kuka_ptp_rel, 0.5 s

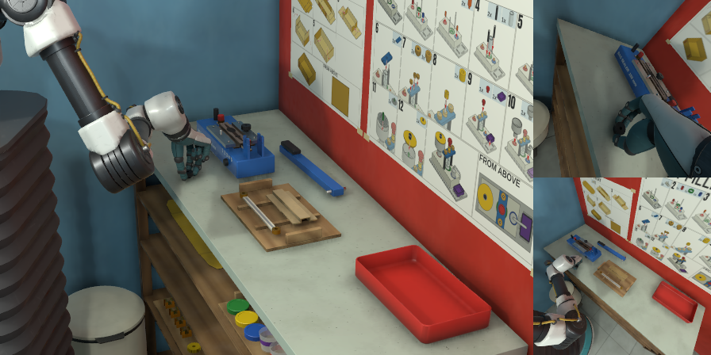R joints -21 30 112 6 -57 38, 351 -387 17, 1 0 -100, 94 -35 0, 18, tips 14 30 125, 24 64 125, 6 63 125, -10 43 56, -22 42 51. Torso joints 431. Base. Camera -1475 -768 859, 90 9 -42, 10 -99 0

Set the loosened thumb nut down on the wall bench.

GRIP(37.8)
SET_thumb({thumb_x -0.2, thumb_y -13.4, thumb_z 0.8})
SET_index({index_x 0.2, index_y 10.4, index_z 0.5})
SET_middle({middle_x 0.0, middle_y 11.7, middle_z 0.8})
SET_ring({ring_x 0.2, ring_y -1.2, ring_z 3.1})
SET_little({little_x -0.3, little_y -0.6, little_z 3.2})
